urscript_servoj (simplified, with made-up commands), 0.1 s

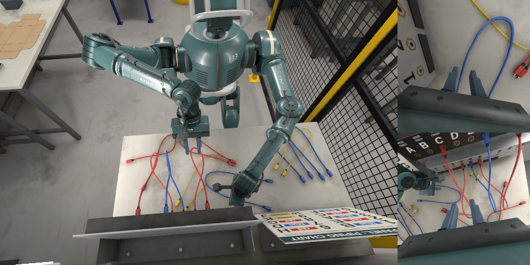R joints 139 31 -118 103 112 -73 63, 476 -122 292, 35 1 -94, 0 -100 -1, 28. L joints 90 4 -101 48 101 -79 -65, 587 26 53, -1 -7 -100, -95 31 -1, 28. Torso joints 382. Base. Camera 750 -108 887, -49 1 -87, 7 100 -2
right: servoj([2.4263, 0.5403, -2.0624, 1.7983, 1.9587, -1.2735, 1.0990])
right: rq_move(190)
left: servoj([1.5665, 0.0666, -1.7670, 0.8365, 1.7562, -1.3837, -1.1390])
left: rq_move(191)
set_torso([0.382])
set_base([0.000, 0.000, 0.0000])

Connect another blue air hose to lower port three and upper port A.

right: servoj([2.4234, 0.5389, -2.0632, 1.7976, 1.9546, -1.2711, 1.1001])
left: servoj([1.5662, 0.0651, -1.7671, 0.8353, 1.7548, -1.3822, -1.1391])
set_base([0.000, 0.000, 0.0001])
